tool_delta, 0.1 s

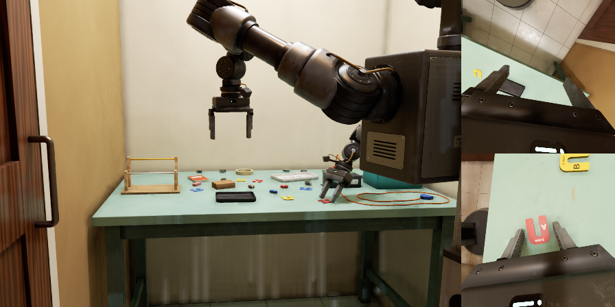R 388 401 1475, -49 85 -20, -39 0 92, 58. L 1 122 1203, 0 100 0, -94 0 -33, 110. Base. Camera 416, 0 15 99, 100 0 0

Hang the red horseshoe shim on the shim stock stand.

R500500500500500500477 L500500500
